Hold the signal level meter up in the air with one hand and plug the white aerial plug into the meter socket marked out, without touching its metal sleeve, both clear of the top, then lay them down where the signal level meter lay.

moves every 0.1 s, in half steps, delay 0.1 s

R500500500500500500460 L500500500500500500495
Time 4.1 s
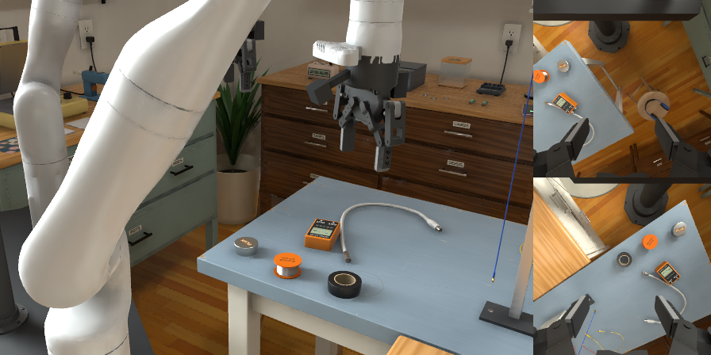C522 R537572446500600500459500591085e500486377 L486565534500600500459500591085e409477550

R501500502500502500460 L501502497500492500500
R504502503500504500460 L504504494499478503500
R505504506500508500500 L507508488496462506500e523506492
R507506510502514499460 L512512483494446507500e527506477
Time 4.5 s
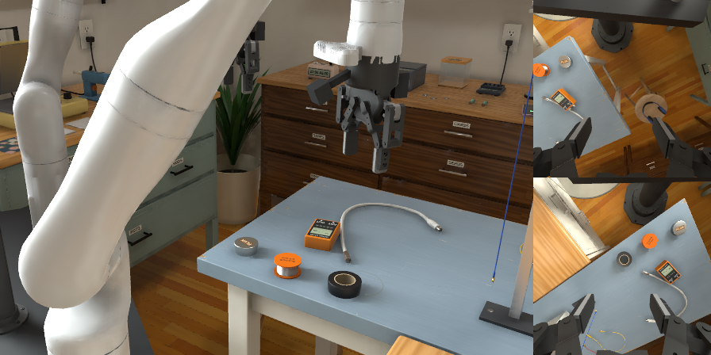C522 R538572447500600500462500592067e500486378 L486566533499600499449500586080e410477550

R508506512502516499500 L514514478493436508500e524504467
R512506512500518500500 L519516474492434506500e522504463
R515508517500522500500 L523520469491434504500e521504459
R516512519502522499500 L523522465491434504500e516504455
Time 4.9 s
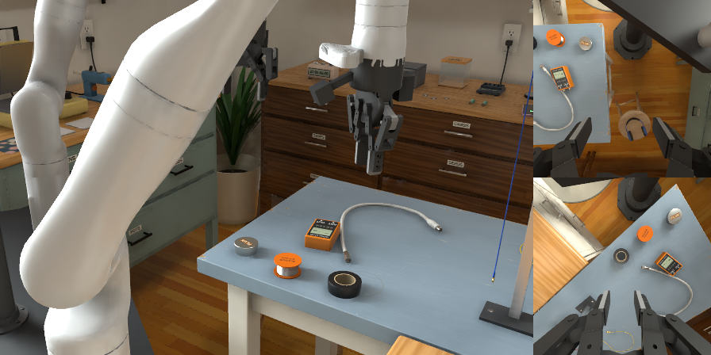C522 R540573450500600501474499597034e501487380 L490569528495600492414500551080e416478543

R518514520502522499500 L526526461490434502500e513504452
R522514523502522499500 L530528460489432501500e510504451
R522514527502522499500 L530528460491434500500e506504451
R521514526502520499500 L528526465492440497500e500504453
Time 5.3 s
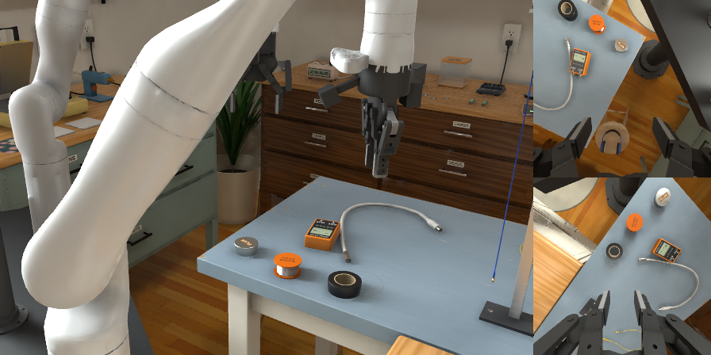C522 R544576454501600502492498600034e505488384 L496575519499599483400500501080e420479533

R523516525502518499500 L526524466492446497500e495502456
R523514525502516499500 L525522468492448497500e493502466
R520514524502516499500 L523524469491450495500e490500478
R519514522501516497500 L521524470493450494500
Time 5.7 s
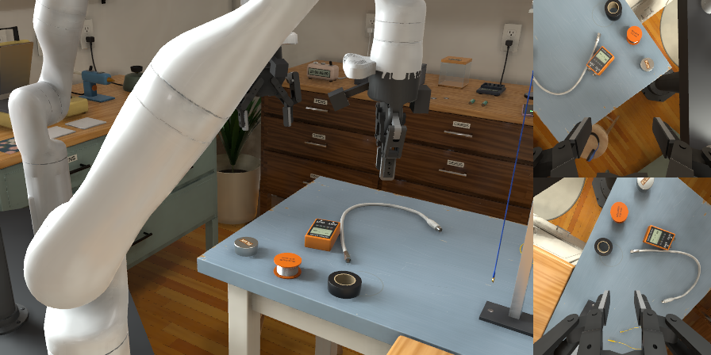C522 R549580460501600503506497600034e509491390 L502580511509597479409500460080e420481523

R520514524501516497500 L521522470495452494500
R520514524500516500500 L522520472495452494500
R519512522502514499500 L519520475495454494500
R516512521502514499500 L517520475497458495500
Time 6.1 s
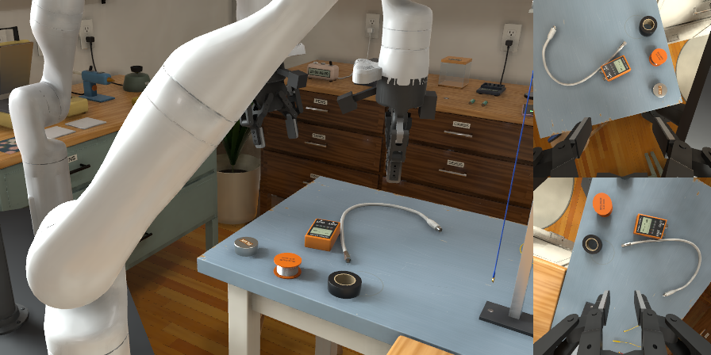C522 R554583465502600503518497598034e513494395 L507585505520596480430500428080e418480519

R517514518502514499500 L518520476497460495500
R517514518499514498500 L519522475497460493500
R516510519499512498500 L518522476497458493500
R516512519502512499500 L518520476499460494500e492512451
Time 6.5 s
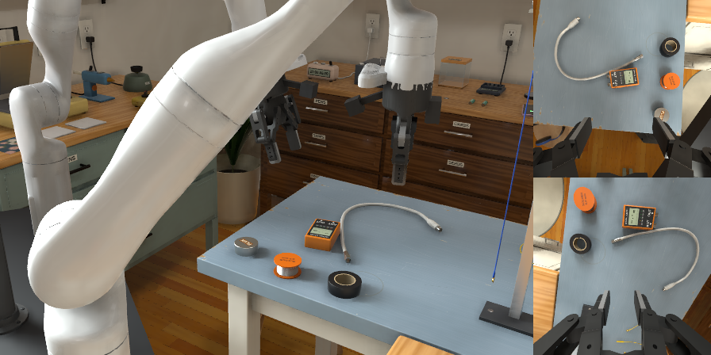C522 R557585470503600503528497596034e515497399 L511590499530594485457499410080e416481513

R518512516502514499500 L517520479501462493500
R515512517502512499500 L516520477499462494500
R514512520501512497500 L517520479499460494500
R515512517499512498500 L517520479501460493500
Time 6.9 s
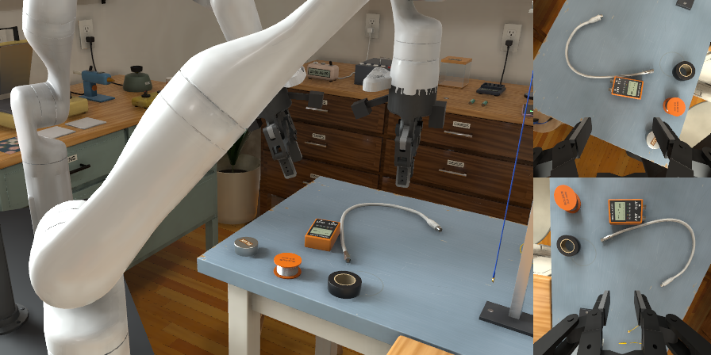C522 R561588473503600503538496593034e518500403 L515594495537593494486499401080e415484502

R514512516500512500500 L517522479501462493500
R514512516502512499500 L516522482502462495500
R513510514502510499500 L516520482502462495500
R511510515500510500500 L514520478502462495500
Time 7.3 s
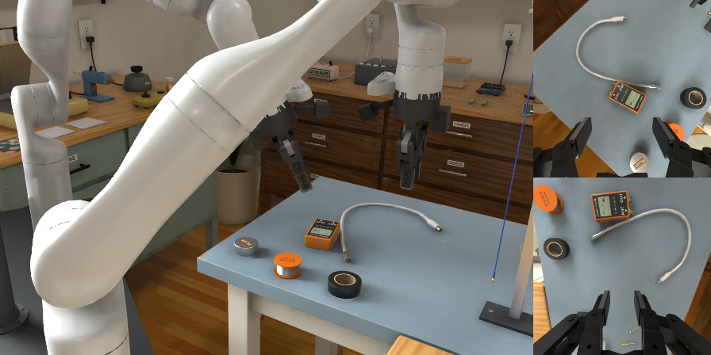C522 R564591477504600503546495589034e520503408 L518599490541591507517500401080e415491487

R512510516499510498500 L514522482504460494500e498562415
R511512515501510497500 L513522485504460494500e498570415
R511508510502510499500 L510520484504460494500e503572426
R510510511500508500500 L512520488504460494500e509572434
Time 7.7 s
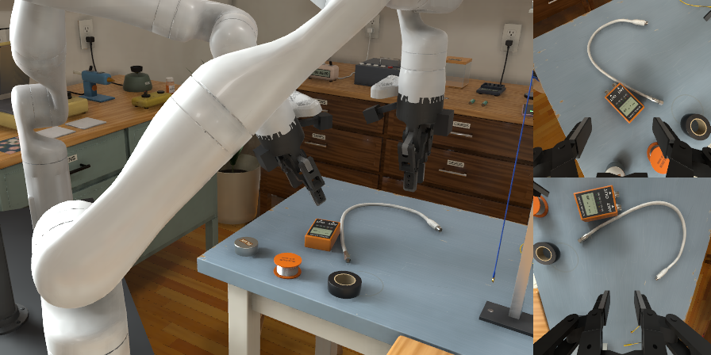C522 R567593480505600503554495584034e521506412 L522604486541589523549500413080e415508466

R510510513500508500500 L511520486505460496500
R512508512501508497500 L510518489505458496500
R511508508501508497500 L508518489505458496500
R507508510500508500500 L509518491505456497500
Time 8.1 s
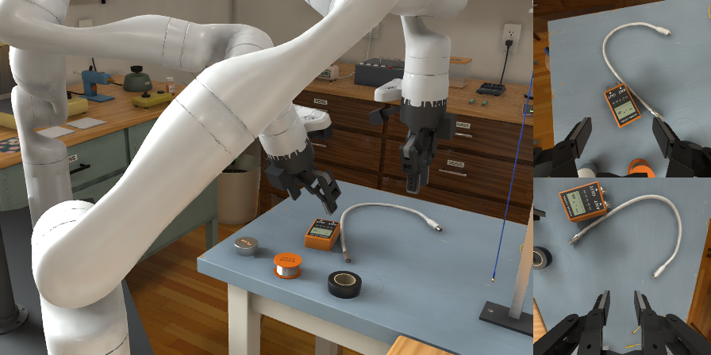C522 R569595482506600503558494581034e522507414 L523607483535586536572499430080e417520457

R509508509500508500500 L509518491505456497500
R510508511500508500500 L509520491505458497500
R510508513500508500500 L509522491506460499500
R506508508 L506516495504474500500
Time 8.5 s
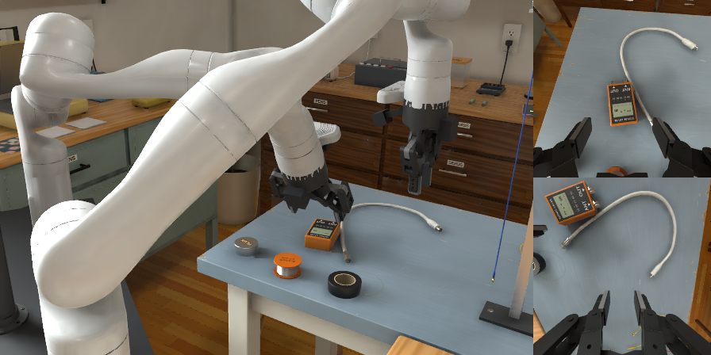C522 R571597485505600503564495577034e524510418 L525612481522583550592500461080e430540452

R504506505501504497500 L503512496502490499500
L502504499500498500500
R503500501500500500500
R502498499
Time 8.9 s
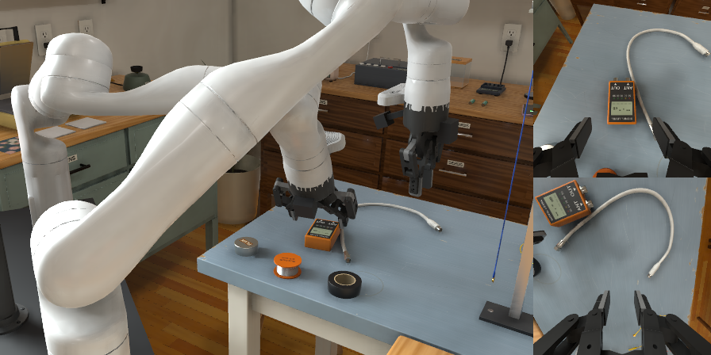C522 R572598486506600503565494576034e524511419 L526613480520583552594500465080e433543452

hold
L500502500498500501488
L503516505
L503532512
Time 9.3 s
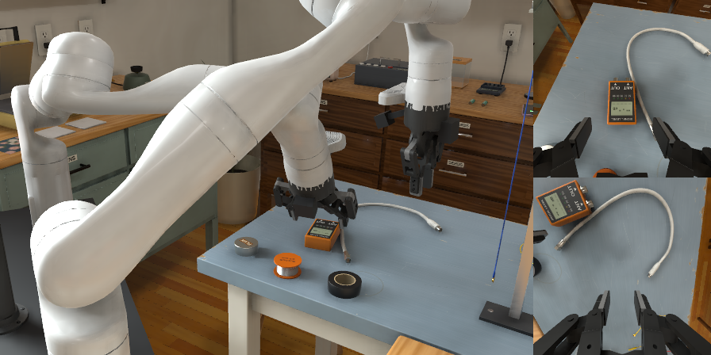C522 R572598486506600503565494576034e524511419 L526615481519583552594500465080e433543453

L503542512
L503538512
L504526509
L503518505
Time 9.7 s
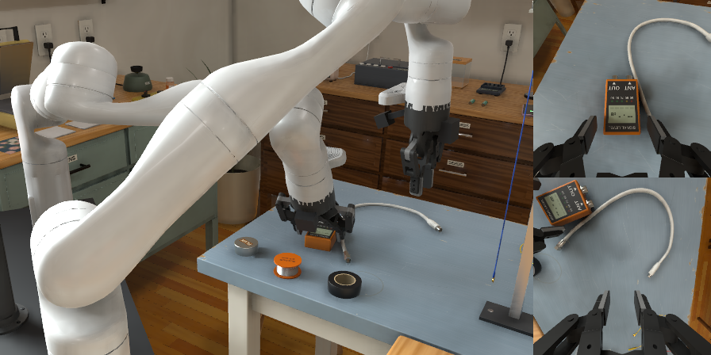C522 R572598486506600503565494576034e524511419 L526622483519583552594500465068e434545452

L500506500
L498502501
L500500500
L500500500500500500460
L500500500500500500460
L500500500500500500460
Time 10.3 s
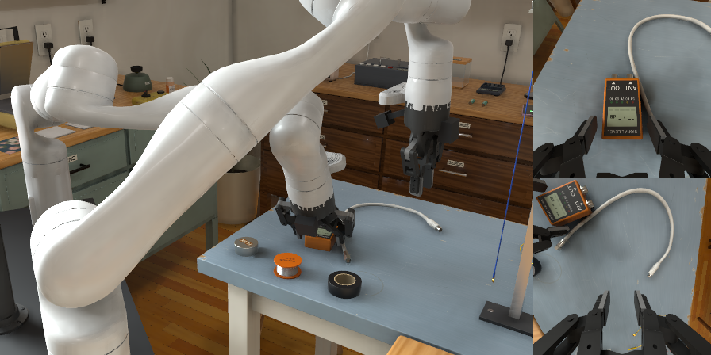C522 R572598486506600503565494576034e524511419 L527624484519583552594500465068e434546452

hold
hold
L500500500500500500460
L500500500500500500490
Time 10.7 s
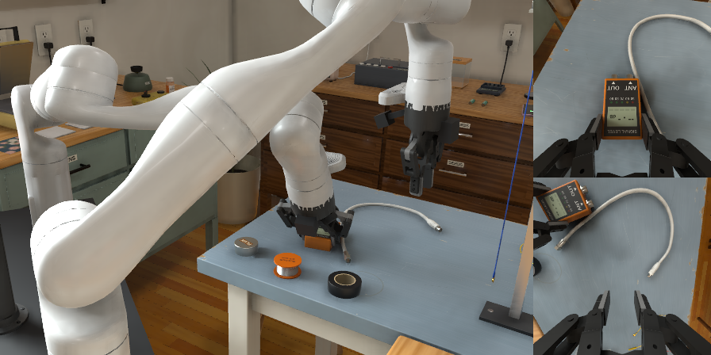C522 R572598486506600503565494576034e524511419 L527624483519583552594500465049e434546452

L500500500500500500490
L500500500500500500490
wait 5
L500480500500508500500e484490494
R501502502500502500500 L500462500500520500500
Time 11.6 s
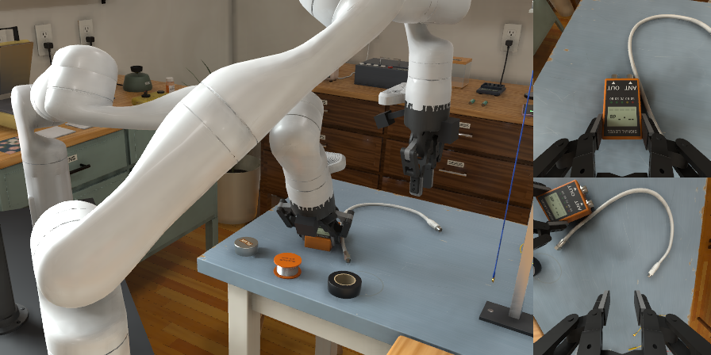C522 R572598486506600503565494576034e524511419 L527624483519583552594500465049e434547452

R505504506500510500500 L500448496499534498500
R510508513500514500500 L497450499502542499500e441418506
R511510515499516498500 L495448498502548499500e440396523
R518514520501520497500 L491448495500550500500e442386540
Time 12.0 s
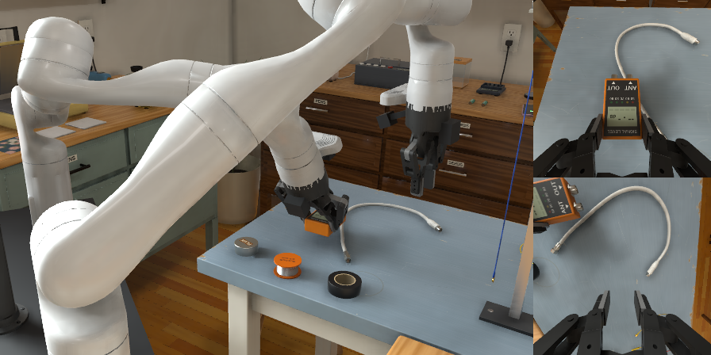C522 R573599487506600502569494572034e524513421 L527614483531583546583500444049e425535452

R524522528501524497500 L485450496499552498500e446380560
R530528530499526498500 L484452494499554498500e454376581
R528528536501526497500 L481458493500556500500e469380603
R529532535501528497500 L480466494500558500500e482390619
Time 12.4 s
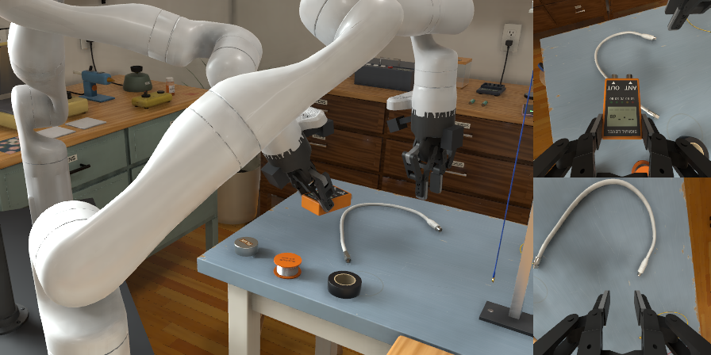C522 R578603493507600501581493558034e526519429 L524603483546583530555500416049e414509465

R528538531501528497500 L482476495500556500500e494408624
R521538526501524497500 L489484494497552499500e508430617
R517532518501524497500 L492492493498548501500e517450607
R514530516499522498500 L495494498498540501500e520464594
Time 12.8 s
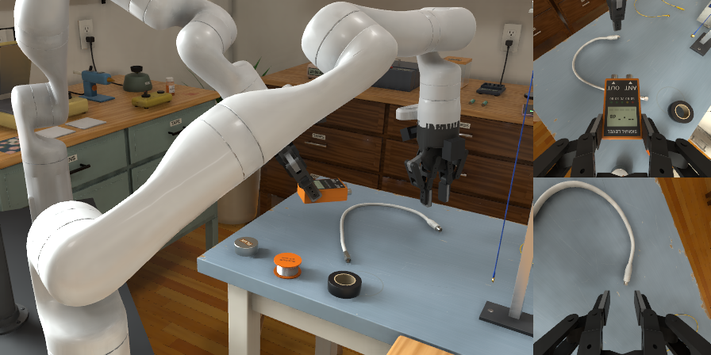C522 R585611500509600500592491538034e528532440 L520598481555583506510501401049e414487495

R510526513499518498500 L497496499497524499500e514480562
R508518507501512497500 L500498500497512499500
R504506503501506497500 L500500500
R500502500500502500500
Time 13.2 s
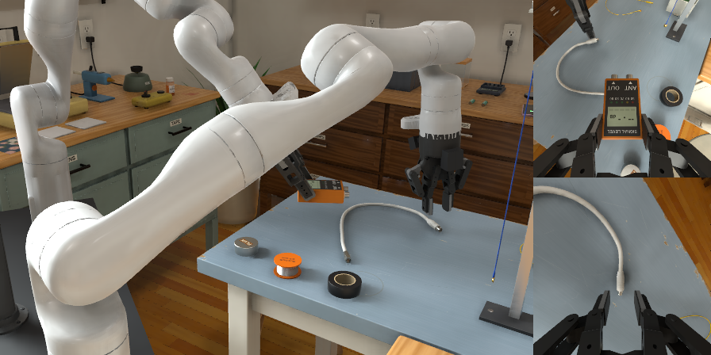C522 R587616502510599499596491527034e528537443 L520598481556583496494500400049e416484504

hold
hold
R498516505500500500493
R497528508 L500500500
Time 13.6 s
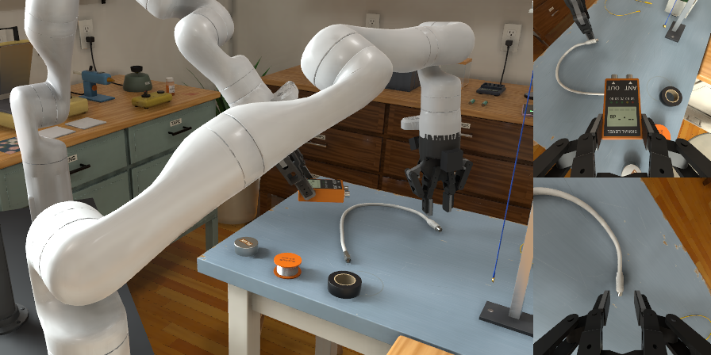C522 R587616502510599499596491526034e528537443 L520597481556583496494500400049e416484504

R494536507
R499530507
R500522504
R499518503
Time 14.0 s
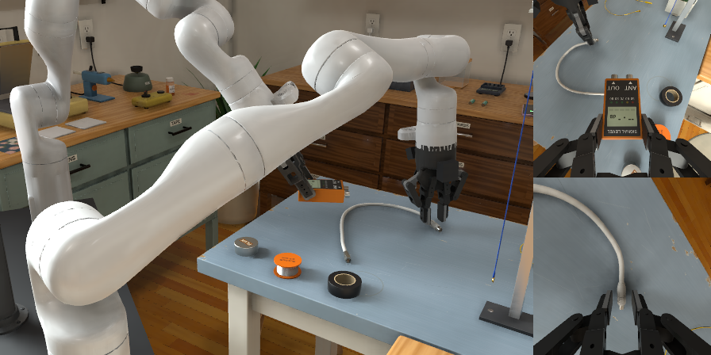C522 R586623504510599498596491526027e528540444 L520597481556583496494500400049e416484504

hold
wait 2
R498502501500500500473
hold
hold
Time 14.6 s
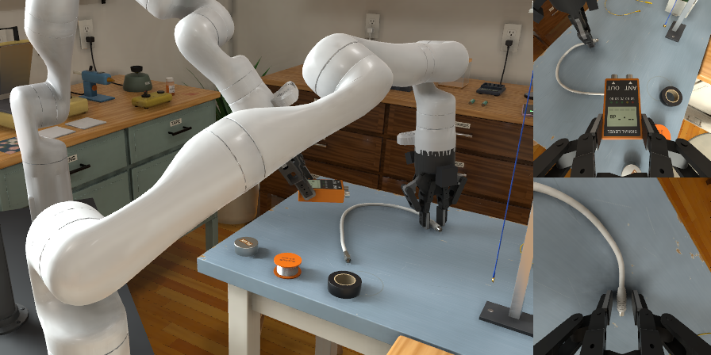C522 R586625504510599499596491526027e528540444 L520597481556583496494500400049e416484504

hold
hold
hold
hold
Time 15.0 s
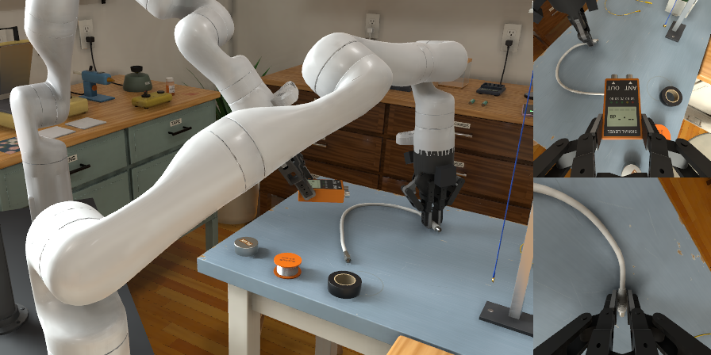C522 R585625504510600499596491526012e528540445 L520597481556583496494500400049e416484504

hold
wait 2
R504498498 L501500502
R504490498 L502500504
R501476497499506498500 L504500505
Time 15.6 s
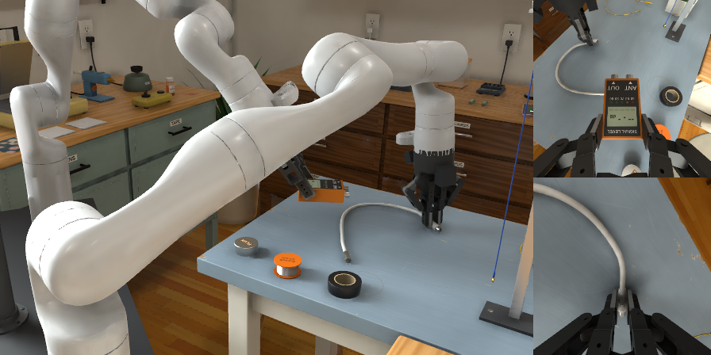C522 R586625504510599499596491526011e528540445 L520597481556583496494500400049e416484504

R496462497499514498500 L507500506
R489452494501530497500 L508500507
R484452490501548497500e470458507 L510500511
R478450486500552496500e459448512 L509498509
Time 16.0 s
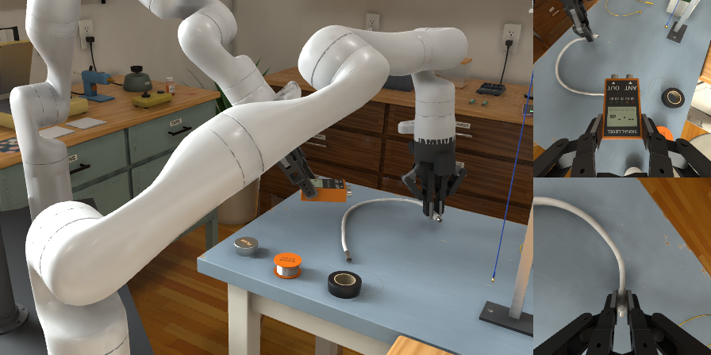C522 R585618503511599497599490514011e526536445 L521598482555583496494500400049e417484505

R472454482498552496500e457448511 L508498507
R469460477498552496500e453446509 L505500506
R464462475498552496500e450448510 L505500506
R458466476497554495500e442450514 L505500506
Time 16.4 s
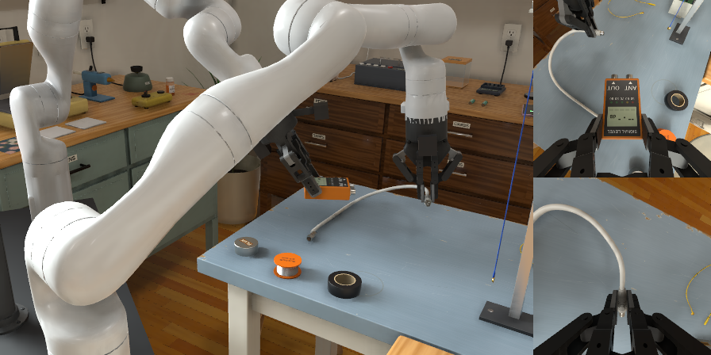C522 R579608499512599493595487473011e517524447 L523598484555583496494500400049e418484506

R455470475497558495500e439458520 L505498506
R452474474496560495500e439468526 L506500508
R452480474496562495500e442482532 L505498506
R455484479496562495500e444494537 L504500503
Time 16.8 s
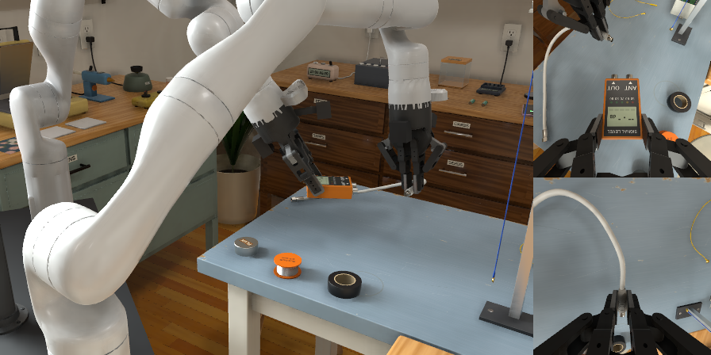C522 R569601493511598486574483435011e504514450 L524598486556583496494500400049e419484507

R461488483495558498500e459506535 L503498501
R465490487495554498500 L504500503
R469494490495554498500
R472498493495552498500 L501500502
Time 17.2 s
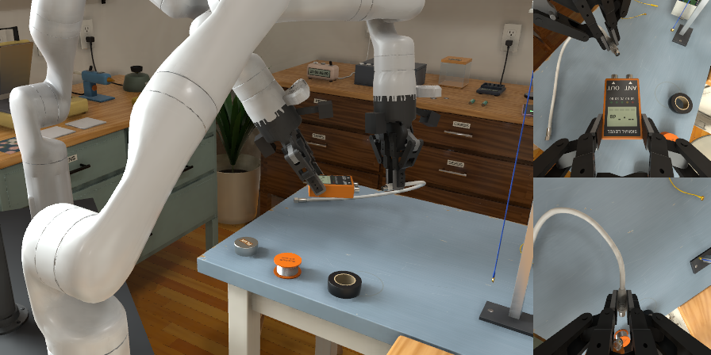C522 R560598490506598480537479409011e494514457 L525597486556583496494500400049e420484508

R478500495496550500500
R480500496496542500500
R483500497496530500500
R487498500498516501500
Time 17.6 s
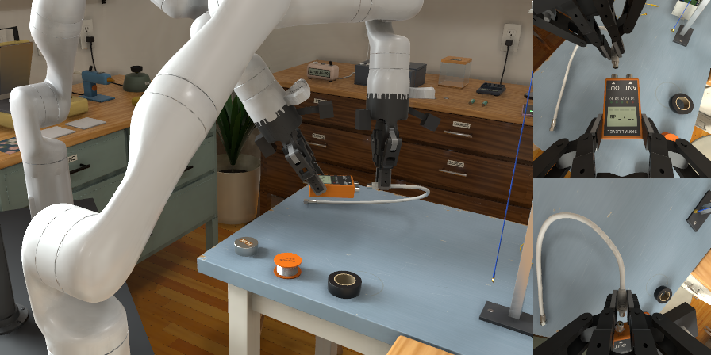C522 R555598489498597476501476403011e495516459 L525598487556583496494500400049e420484508

R494500501
hold
hold
hold
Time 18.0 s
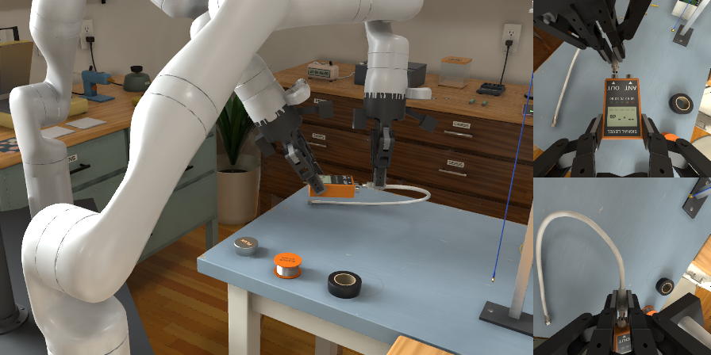C522 R553597488496597475494475403011e495517460 L525598487556583496494500400049e420484508

R496500502
R495500503
R492498502
R494498501
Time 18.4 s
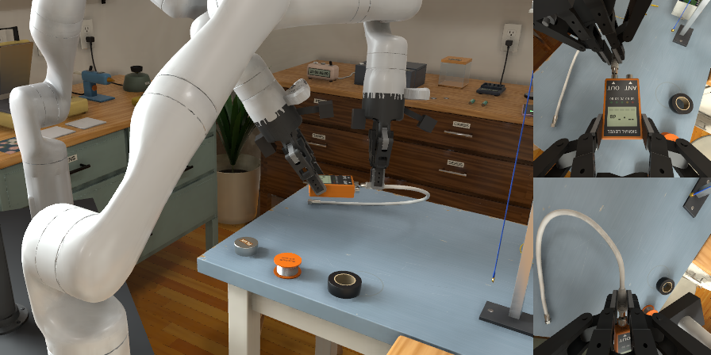C522 R552597489496597475494475403011e494516460 L525598487556583496494500400049e420484508

R494500501
R494500501
R492500502
R489500501
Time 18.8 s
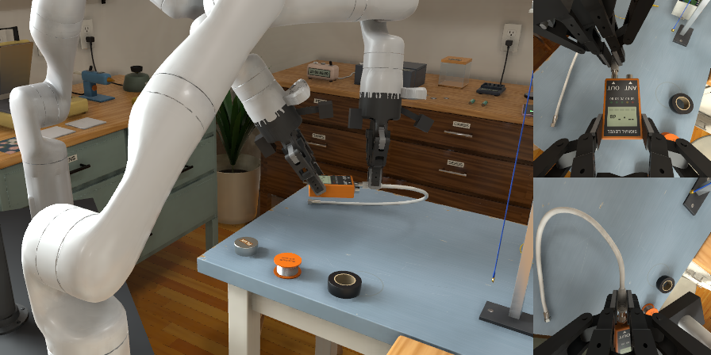C522 R551597489496597475494475403011e493515459 L525598487556583496494500400049e420484508

hold
L504498500
hold
hold
R488500503501500502500 L507498501
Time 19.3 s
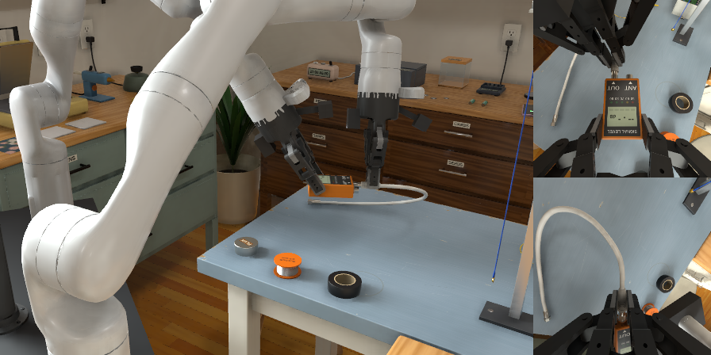C522 R550597489497597475494475403011e492514459 L525598487555583496494500400049e420484508

R482502504 L509494500501500497500
R477502507500498504500 L513492500500500496500
R473502508499498507500 L520488500
R472504511500498509500 L522486501497500495500
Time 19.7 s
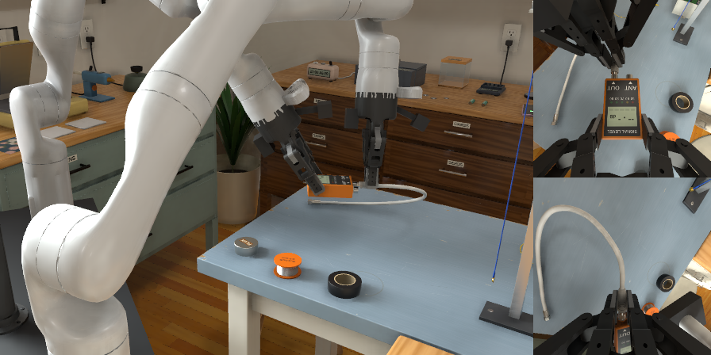C522 R549597489497597475494475403011e491514459 L525597486555584497494500400049e420484507

R469504510 L527484501498500492500
R467506511502498508500 L527484501498502490500
R471506509 L526484499
R470506512
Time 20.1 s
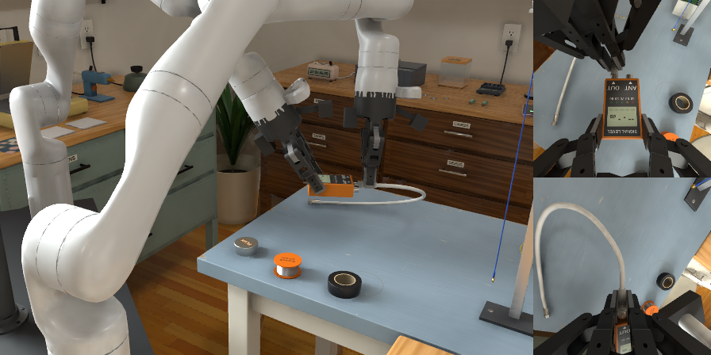C522 R549597489496597476494475403011e491514459 L525597487555583497494500400049e420484508

hold
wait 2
R479506507 L520490500499502494500
R488506503499500503500 L515494500500502496500
R496504502500500500500 L511500499
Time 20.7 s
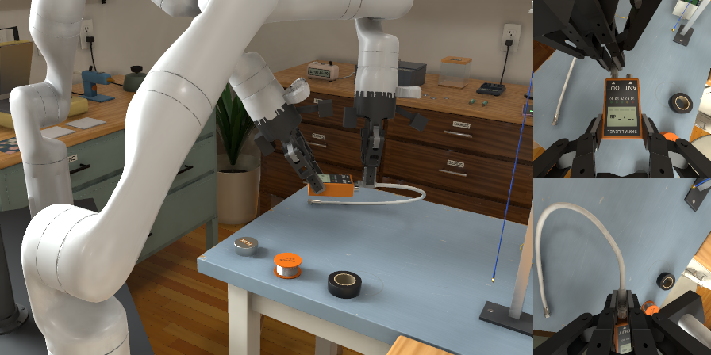C522 R548597489496597476495475403011e491514459 L525597487555584497494500400049e420484508

R502502499500500500500 L503502501499500498500
R504500498499500498500 L500502500
R505500497 L498502501501500502500
hold
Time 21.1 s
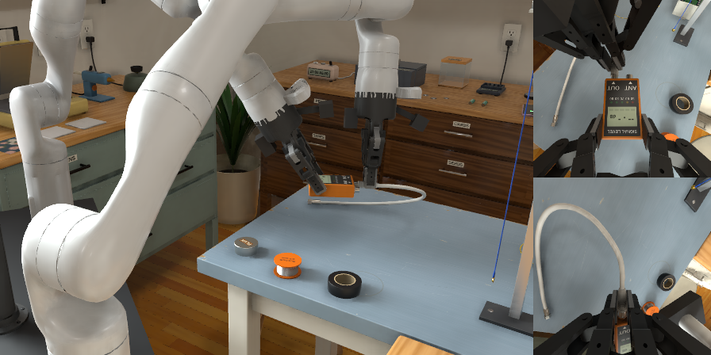C522 R549597489497597475494475403011e491514459 L525597487555583496494500400049e420484508

hold
hold
R502508499500502500500 L496510502500502500500
R496520502 L497520504
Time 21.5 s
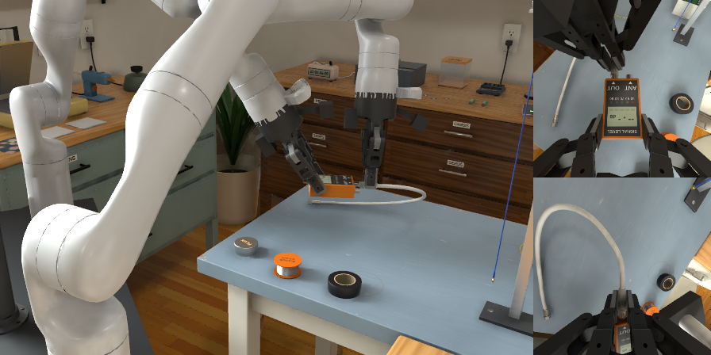C522 R549597489497597475494475403011e491514459 L525598487555583497494500400049e420484508

R494540505500504500500 L494538507500504500500
R490554507500504500500 L492552511500504500500
R491564509498504501500 L492562511500504500500
R494566505498504501500 L494564507501504502500
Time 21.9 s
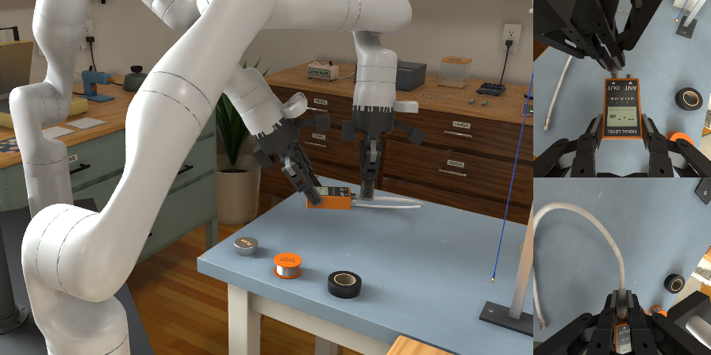C522 R548607490496597476491476403011e490517462 L524607489556583494490500400049e426487507

R496560502500504500500e496522520 L498558505501504502500
R496550500500504500500 L497548504500504500500
R496538502 L497538504
R497532499500502500500 L498530501500502500500
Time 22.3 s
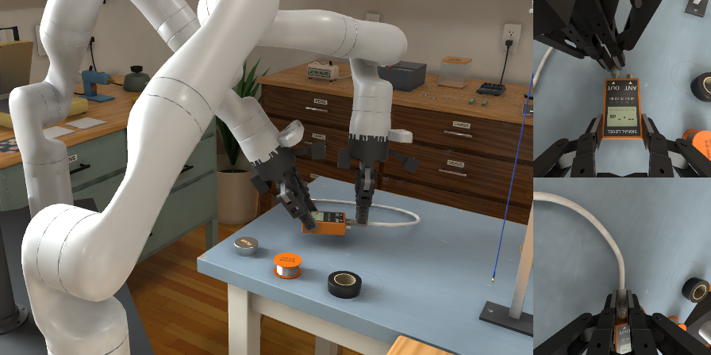C522 R547618490495597476488476404011e490520465 L523619490555583493487500401049e431490506

R499520498500502500500 L500518500
R500512500 L502512499
hold
R498502501
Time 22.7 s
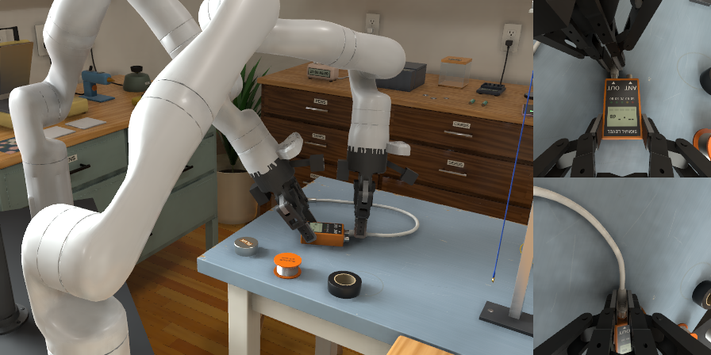C522 R547623490495597476487475404011e491522466 L523624490555583492486499401049e435493505

hold
hold
R498500501500500500513 L500500500500500500517
hold
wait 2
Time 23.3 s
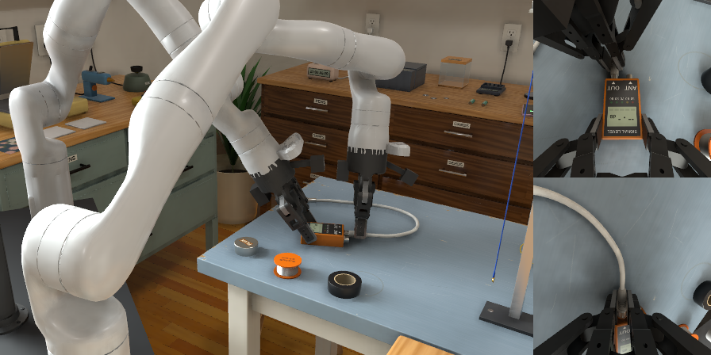C522 R547624490495597476487475404011e490522466 L523624490555583492487500401049e435493505

hold
hold
hold
R502500499
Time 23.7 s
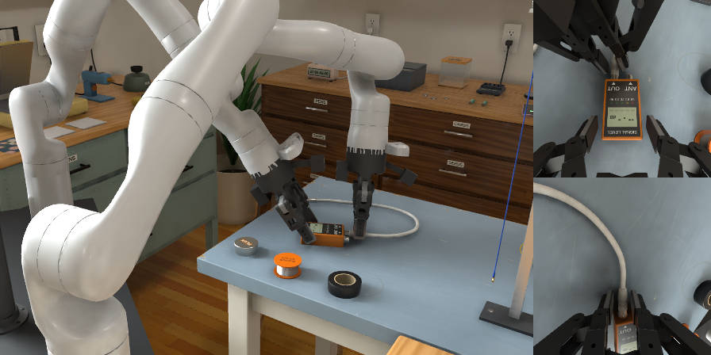C522 R546624490495597476487475404024e490522466 L523624490555583492487500401066e435493505

R502492499500500500506 L500494500500500500506
R500478500 L500480500
R503456501 L500454500
R504432500 L496432500
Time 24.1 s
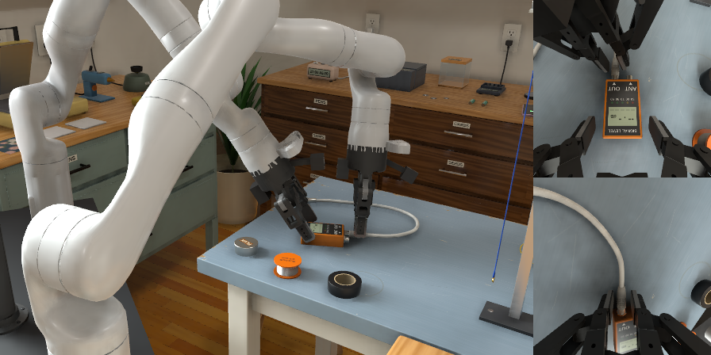C522 R547621490495597476487476404024e490521465 L523622490555583492487500401072e433492505

R510418498 L492418502
R514414498 L487414500
R514430498 L485428500
R513452499 L489450501
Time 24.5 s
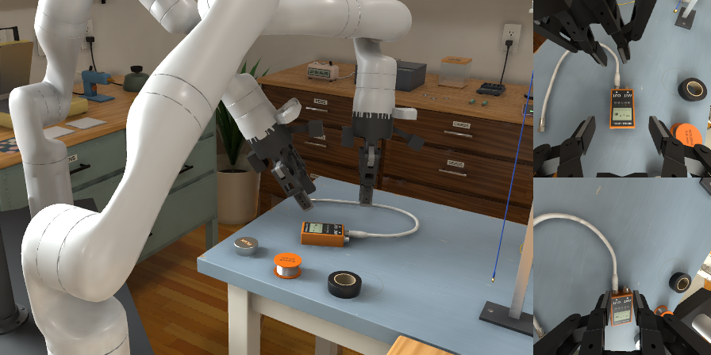C522 R549604490495597476487476404030e491516461 L521605490555583492486500401072e422484512

R507474501 L492474502
hold
hold
hold
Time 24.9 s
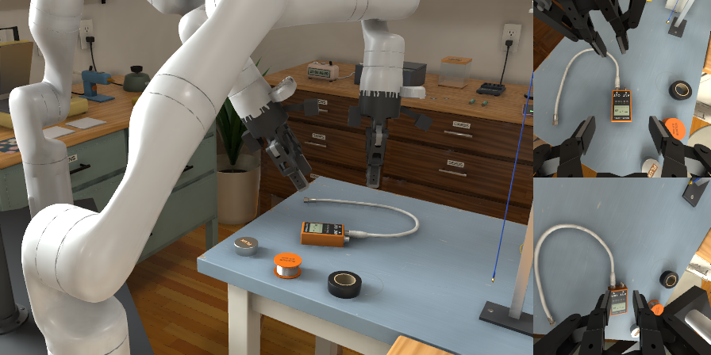C522 R550597490495597476487476404030e494516460 L519597490555583492486500401072e417481515

R500500500
hold
hold
hold
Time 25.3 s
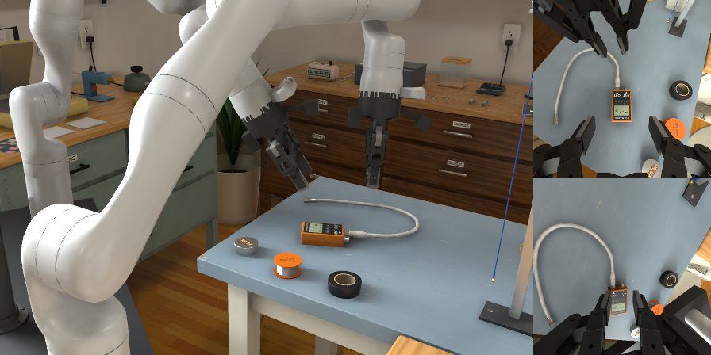C522 R550597490495597476487475404030e494517460 L519598490555583492486500401072e417481515

hold
hold
hold
hold
